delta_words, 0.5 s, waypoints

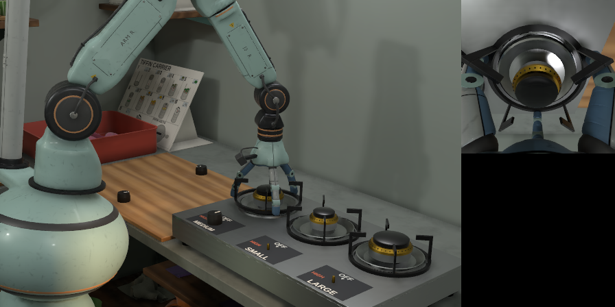R 94 576 1549, -1 100 0, -16 0 99, 142, tips 0 -88 143, 75 42 144, -76 42 144. Base. Camera 673, 0 29 96, 100 -1 0

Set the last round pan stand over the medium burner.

R down 14 tipaway 0t500498498i502501498m498501498
